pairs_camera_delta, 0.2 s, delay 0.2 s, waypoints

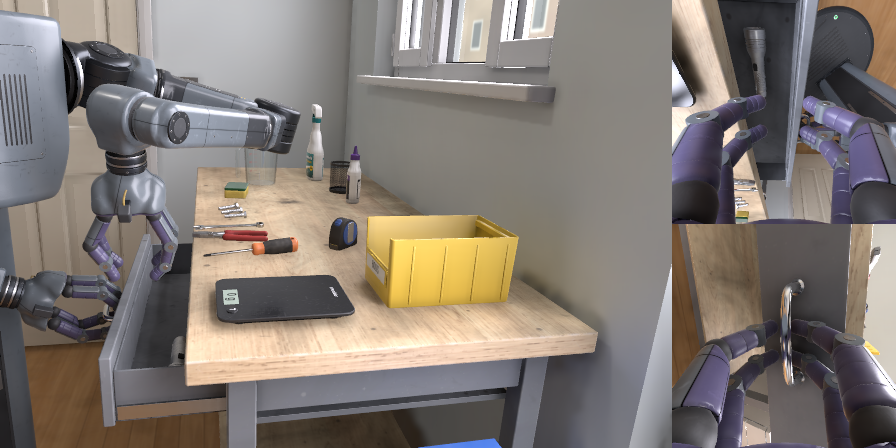R -451 184 1100, 77 30 56, 45 -88 -16, 13, tips 22 -16 176, 22 16 176, -22 9 174, -22 -16 176. L -342 70 917, -10 88 46, -97 2 -24, 46, tips 22 33 176, 22 -33 176, -22 -32 176, -22 32 176. Camera 1284, 5 -96 -27

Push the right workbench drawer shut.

R: position x=+60 y=+0 z=+10 rotation rx=+2.6 ry=+5.5 rz=-14.0 thumb thumb_x=+0 thumb_y=+0 thumb_z=+0 index index_x=+0 index_y=+1 index_z=+0 middle middle_x=+0 middle_y=+17 middle_z=+5 ring ring_x=+0 ring_y=+0 ring_z=+0 | L: position x=+0 y=+0 z=+0 rotation rx=+0.1 ry=+0.0 rz=+0.1 grip=+1 thumb thumb_x=+0 thumb_y=-1 thumb_z=+0 index index_x=+0 index_y=+0 index_z=+0 middle middle_x=+0 middle_y=+0 middle_z=+0 ring ring_x=+0 ring_y=+0 ring_z=+0
